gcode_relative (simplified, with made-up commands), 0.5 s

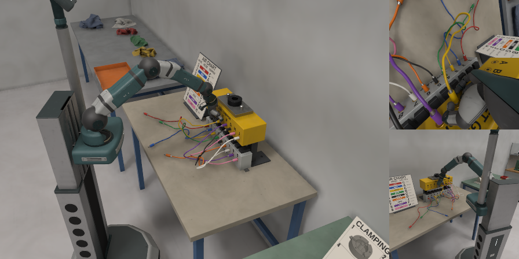R 664 300 1011, 62 -34 -71, -23 78 -58, 13, tips 18 27 106, 17 66 108, 7 43 69. Base. Camera 515 -1315 2060, 0 83 -56, 100 -1 -1

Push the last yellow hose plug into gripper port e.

G91 G1 X-1.5 Y-0.3 Z2.6 A-0.8 B-2.6 C4.3 S10.6
M100 (thumb) 0.0 1.3 0.1
M100 (middle) -1.0 0.6 4.9
